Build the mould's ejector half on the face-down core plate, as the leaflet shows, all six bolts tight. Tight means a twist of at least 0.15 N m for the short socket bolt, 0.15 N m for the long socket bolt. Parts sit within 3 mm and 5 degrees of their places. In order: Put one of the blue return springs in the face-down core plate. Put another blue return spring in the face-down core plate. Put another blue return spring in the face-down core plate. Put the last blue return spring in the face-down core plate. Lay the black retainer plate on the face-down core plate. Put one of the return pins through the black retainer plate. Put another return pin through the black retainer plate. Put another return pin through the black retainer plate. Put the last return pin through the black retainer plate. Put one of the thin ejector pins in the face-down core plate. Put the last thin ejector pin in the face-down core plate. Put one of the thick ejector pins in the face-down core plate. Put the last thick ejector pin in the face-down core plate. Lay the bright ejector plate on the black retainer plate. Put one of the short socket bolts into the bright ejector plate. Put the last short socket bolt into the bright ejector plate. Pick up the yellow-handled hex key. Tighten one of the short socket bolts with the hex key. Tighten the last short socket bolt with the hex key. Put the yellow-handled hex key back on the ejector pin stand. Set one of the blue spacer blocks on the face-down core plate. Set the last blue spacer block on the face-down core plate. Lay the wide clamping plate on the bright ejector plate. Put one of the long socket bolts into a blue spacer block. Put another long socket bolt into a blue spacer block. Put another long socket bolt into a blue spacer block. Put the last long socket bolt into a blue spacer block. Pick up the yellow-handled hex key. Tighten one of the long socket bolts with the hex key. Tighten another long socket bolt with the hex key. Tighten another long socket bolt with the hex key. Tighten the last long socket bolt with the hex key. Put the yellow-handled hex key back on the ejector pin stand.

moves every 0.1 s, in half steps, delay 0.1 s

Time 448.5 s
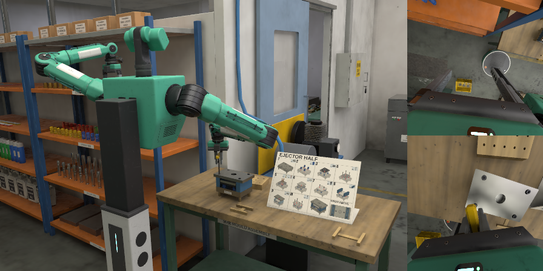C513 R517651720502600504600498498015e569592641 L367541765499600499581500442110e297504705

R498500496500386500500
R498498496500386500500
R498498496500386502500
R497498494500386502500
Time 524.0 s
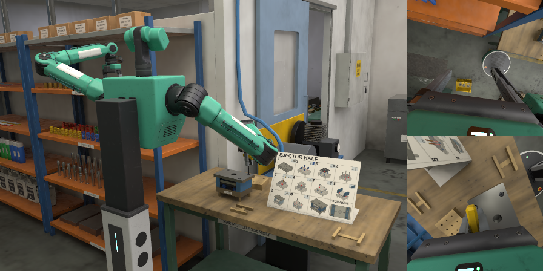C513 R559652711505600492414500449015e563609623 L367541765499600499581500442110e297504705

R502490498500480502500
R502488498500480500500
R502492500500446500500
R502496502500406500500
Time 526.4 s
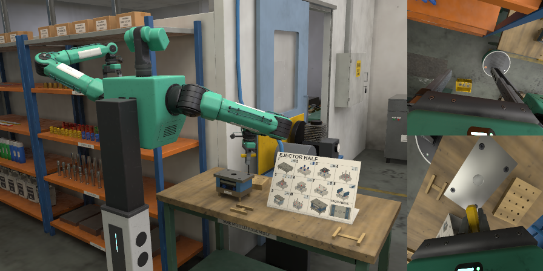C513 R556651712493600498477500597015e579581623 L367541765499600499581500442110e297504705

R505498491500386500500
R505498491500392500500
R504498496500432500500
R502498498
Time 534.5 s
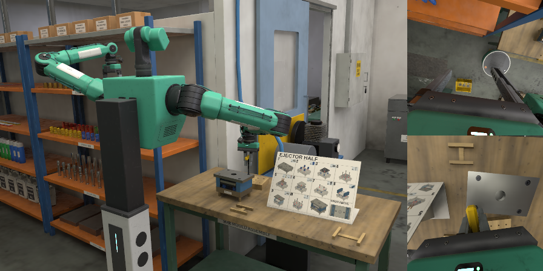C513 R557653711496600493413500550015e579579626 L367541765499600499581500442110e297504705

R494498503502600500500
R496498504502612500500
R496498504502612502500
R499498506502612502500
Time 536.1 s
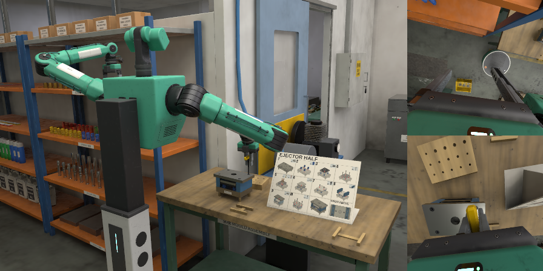C513 R559653714506600505578499437015e574593619 L367541765499600499581500442110e297504705

R503498492502614502500
R501498490500616500500
R499498490500614500500
R499498490500616502500
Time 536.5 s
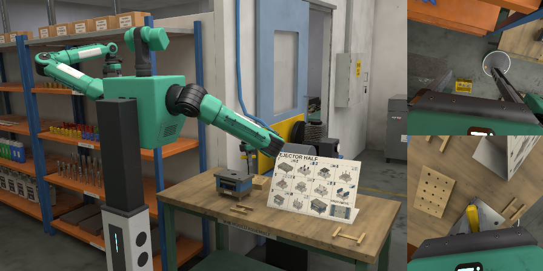C513 R560653712509600500502499400015e570600620 L367541765499600499581500442110e297504705

R497498490500614502500
R495498493500614500500
R495500493500608500500
R497500494502566502500
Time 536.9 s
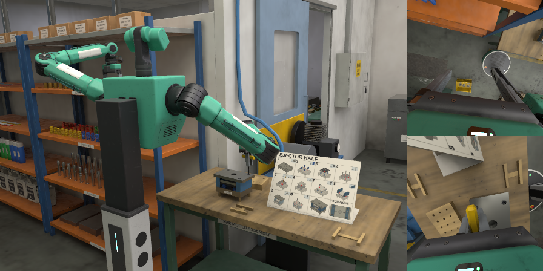C513 R559653711506600493426500433015e565607622 L367541765499600499581500442110e297504705

R500500496502524500500
R500500498500504500500
hold
R500498498500496500500
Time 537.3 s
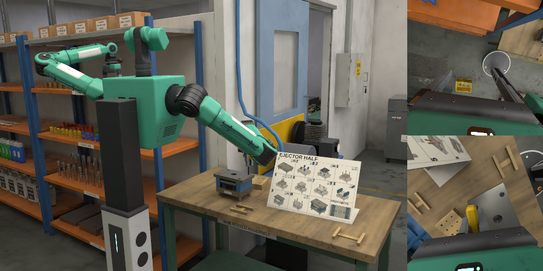C513 R559653711504600492414500449015e563610623 L366541765499600499581500442110e297504705

R500496498502486500500
R502492498502476500500
R502490498500478500500
R502490498500480500500
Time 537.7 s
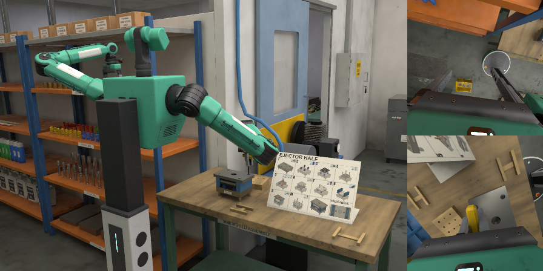C513 R559652711505600493421500439015e563609622 L367541765499600499581500442110e297504706

R502492502500448500500
R504494504500408500500
R504496504500388500500
R502498504500386500500
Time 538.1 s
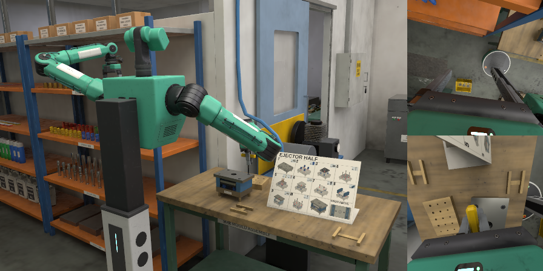C513 R560651712508600496459499409015e567604622 L367541765499600499581500442110e297504705

R498498504500384500500
R498498504500386500500
R498498504500388500500
R496498504502386500500
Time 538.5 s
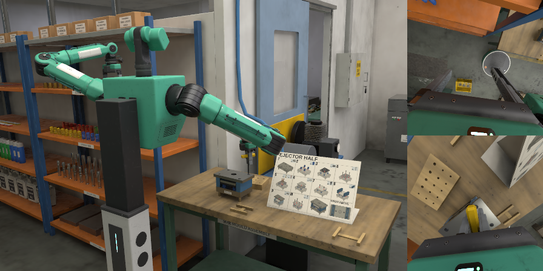C513 R560651713508600503553498415015e572596620 L367541765499600499581500442110e297504705

R494498503502386502500
R494498501500386500500
R492498499500386500500
R492496499500386500500
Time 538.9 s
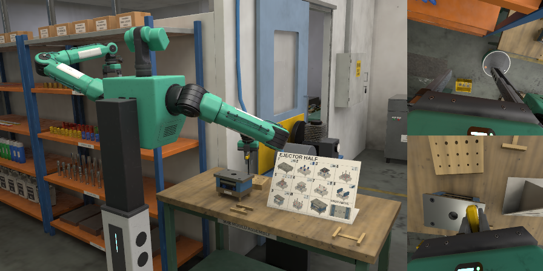C513 R558651714503600507597499475015e575592619 L367541765499600499581500442110e297504705

R494498497500386500500
R494498497500386500500
R493498495500384500500
R495498493500386500500
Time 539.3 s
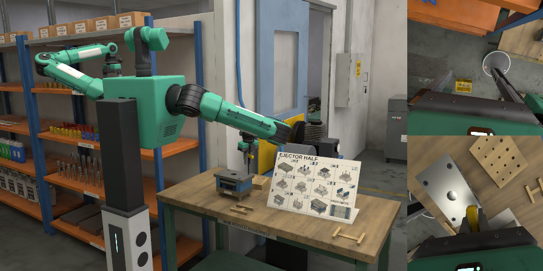C513 R557651714496600506582499557015e577587620 L367541765499600499581500442110e297504705

R495498491500386500500
R497498490500384500500
R499498490500386500500
R499498490500388500500
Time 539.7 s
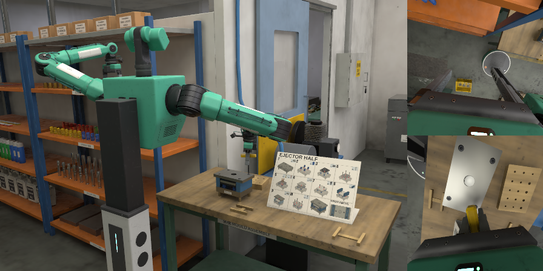C513 R556651713492600501510500600015e578583621 L367541765499600499581500442110e297504705

R501498492500386500500
R503498492500386500500
R505498491500384500500
R505498491500394498500
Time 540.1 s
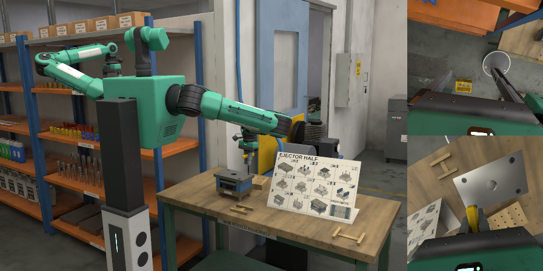C513 R556651711494600495430500572015e579580624 L367541765499600499581500442110e297504705

R504498496500434498500
R502498498500476500500
hold
hold
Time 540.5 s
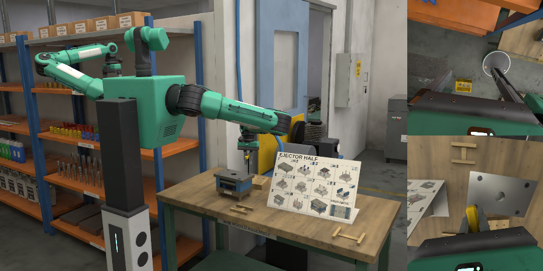C513 R557651711497600492408500538015e580578626 L367541765499600499581500442110e297504705

R500502496
R500504496
R500506496
R500508498500502500500
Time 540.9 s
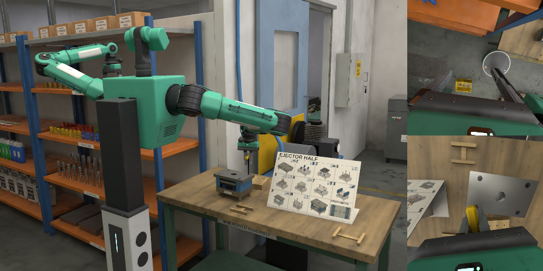C513 R557652711497600492408500539015e580578626 L367541765499600499581500442110e297504705

R498506498500514500500
R498500500500534500500
R496498500500570500500
R494498503502600500500
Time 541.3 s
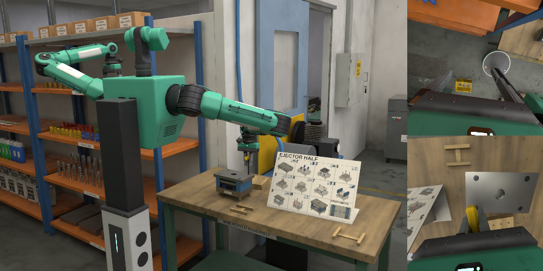C513 R557653711496600492417501556015e579579626 L367541765499600499581500442110e297504705

R494498505502612500500
R497498506502618502500
R499498506502618502500
R501498506502614502500
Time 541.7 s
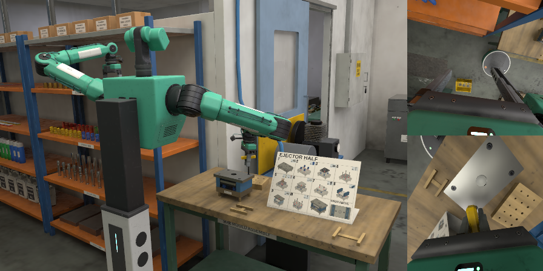C513 R556653712492600499487500599015e578583623 L367541765499600499581500442110e297504705

R503498506502616500500
R503498506500616500500
R504498504500616500500
R506498503502618500500
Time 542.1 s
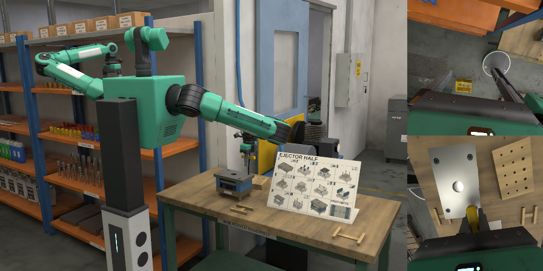C513 R557653714495600505568500573015e577586620 L367541765499600499581500442110e297504705

R506498501502616502500e494514497
R506498499502616502500
R506498497500616500500
R507498495500616500500
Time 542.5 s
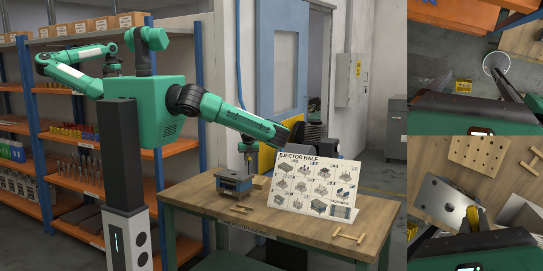C513 R558653714502600508599499483015e575591619 L367541765499600499581500442110e297504705

R507498493500618502500
R505498493502616502500
R503498492500618500500
R503498490500618500500
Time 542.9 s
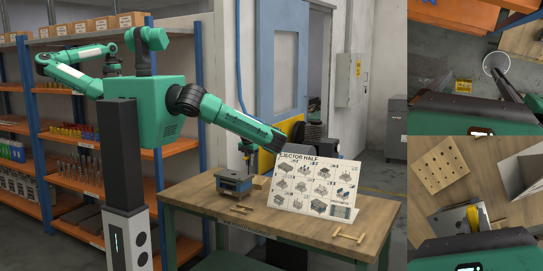C513 R560653713508600504549499413015e572597619 L367541765499600499581500442110e297504705

R501498490500616502500
R499498490500616502500
R497498490500616502500
R497498490500612500500
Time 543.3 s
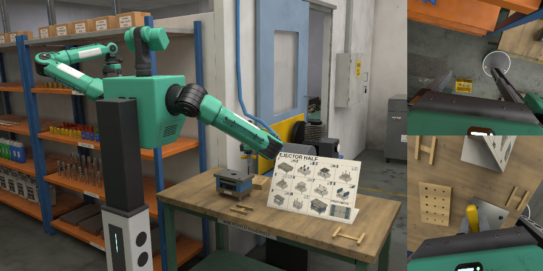C513 R560653712508600497475500403015e568602621 L367541765499600499581500442110e297504705

R497498492500594500500
R497498494502572502500
R498498496502542500500
R500498496500516500500
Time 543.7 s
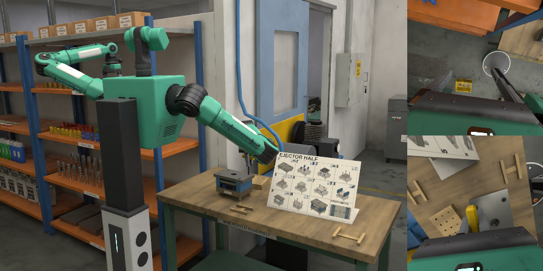C513 R559653711505600493423500437015e564608622 L367541765499600499581500442110e297504705

hold
hold
R500498496500494500500
R500498498500486500500
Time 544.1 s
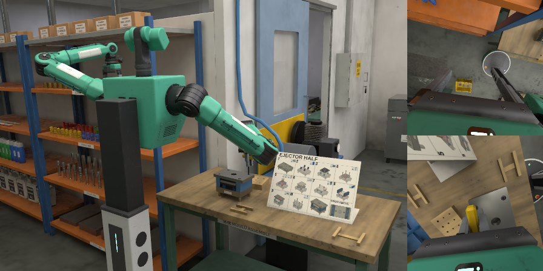C513 R559653711505600493421500438015e563609622 L367541765499600499581500442110e297504705

R502498498500480500500
R502496498500480500500
R500488498500488500500
R500476498
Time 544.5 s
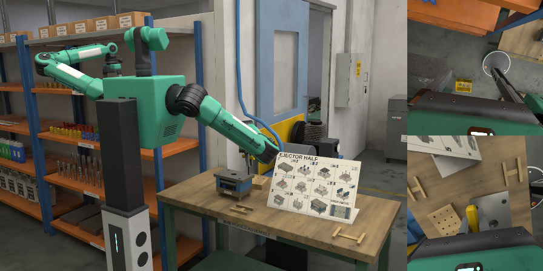C513 R559653711506600494430500428015e564607622 L367541765499600499581500442110e297504705

R500458498500498500500
R498448504500492502500
R493464525500472502500
R487488548502450502500
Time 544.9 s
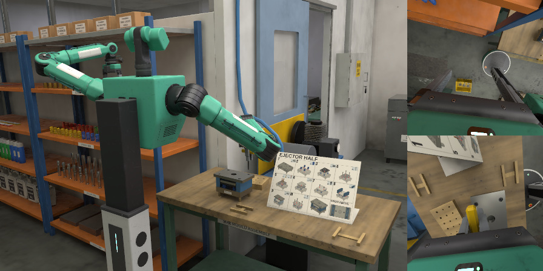C513 R559644712506600494435500424015e566605623 L367541765499600500581500442110e297504705

R483512560502438504500
R482528567502432504500
R482534567502430502500
R484534566502430500500
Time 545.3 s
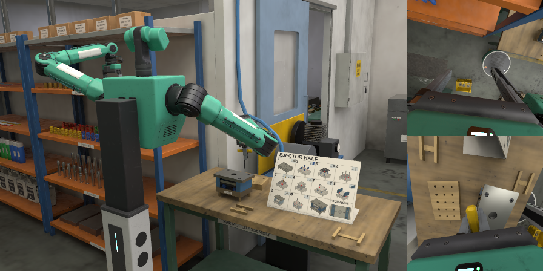C513 R555648726505600497477499403015e565602634 L367541765499600499581500442110e297504706

R484534566504430500500
R481534565504430500500
R481534565504430500500
R482536567504430498500
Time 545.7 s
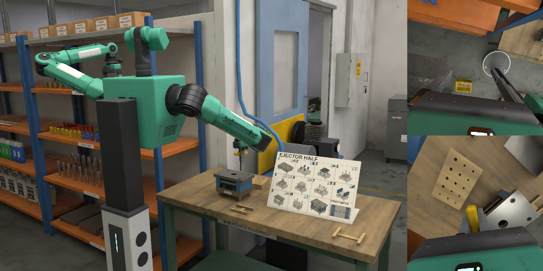C513 R551658743505600501536500407015e560600650 L367541765499600500581500442110e297504705

R485532564504434498500
R485530560504436498500
R486528552504444498500
R487526544504452498500
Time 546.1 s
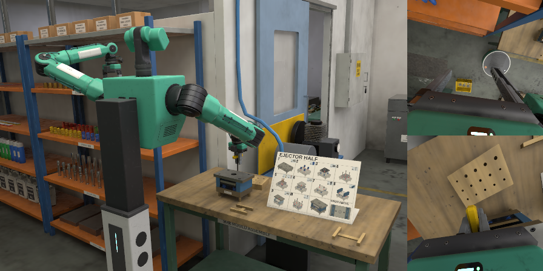C513 R548664755505600505572500430015e555598659 L367541765499600499581500442110e297504705

R492530533502464498500
R494536521502476498500
R497532510502486500500
R498522502502494500500
